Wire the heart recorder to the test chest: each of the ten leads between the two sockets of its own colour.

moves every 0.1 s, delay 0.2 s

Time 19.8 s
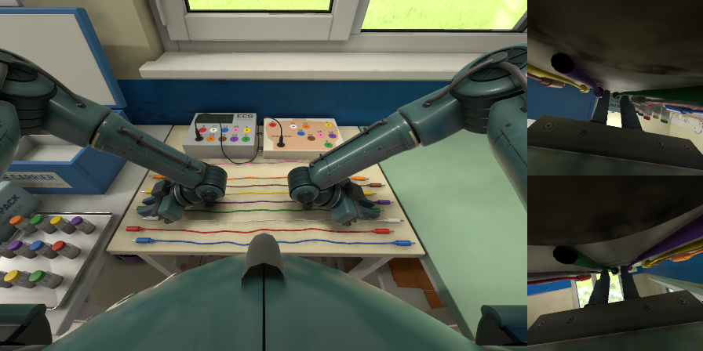C548 R569608314588547499501500600013e575530312 L423608317411546501499500400012e418530311 E500549

hold
hold
R498490508503502506500 L507489508503498494500
R495477515506505513500 L515476515506494488500
R494465518508507519500 L522462519509491483500
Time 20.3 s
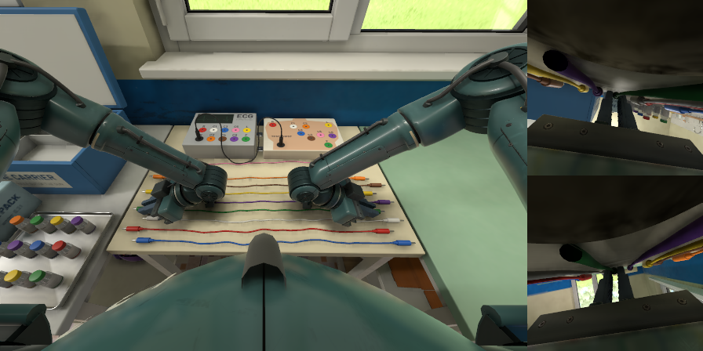C548 R569608314588547499501500600011e577529312 L424608317412547500500500400011e417528310 E500549

R493462519509509522500 L525457522512489479500
R492463523510510524500e535472475 L529458526513487477500e485472485
R491467527510510523500 L533465528513487477500e492480489
R490475531510509523500 L536475531513487478500e498489495
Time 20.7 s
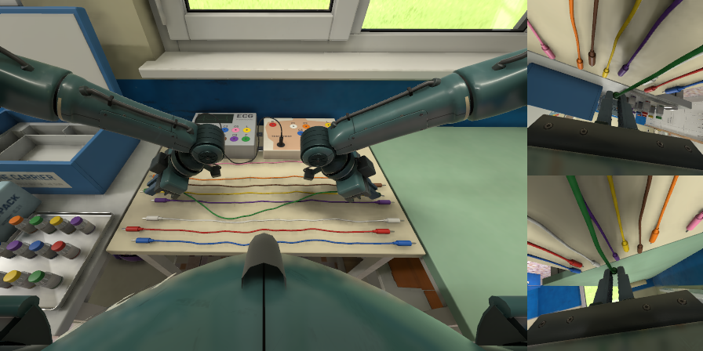C548 R566593322570571497515490598011e591516303 L433592326428569498516513402011e410516304 E500549

R489481534511509524500 L538482533513487477500
R488487535510510524500 L538487533513488477500
R488491535510510523500 L538489532513488477500
R488494535510509523500 L538491533513487477500
